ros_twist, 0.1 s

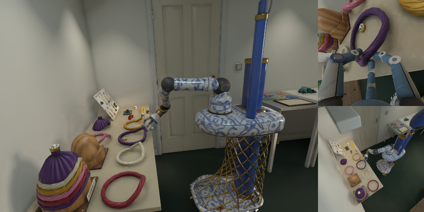R 573 -188 53, 74 34 -58, -53 -25 -81, 24, tips 0 -32 148, 12 8 147, -11 8 147. Base. Camera 544 1010 610, -7 -95 -30, -99 10 -7

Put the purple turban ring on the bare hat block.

twist: {linear: {x: 0.000, y: 0.000, z: 0.000}, angular: {x: 0.00, y: 0.00, z: 0.00}}
gripper: {position: 0.009}
thumb: {thumb_x: 0.000, thumb_y: 0.000, thumb_z: 0.000}
index: {index_x: 0.000, index_y: 0.000, index_z: 0.000}
middle: {middle_x: -0.010, middle_y: -0.007, middle_z: -0.004}
cmd_vel: {linear: {x: 0.000, y: 0.000}, angular: {z: 0.00}}
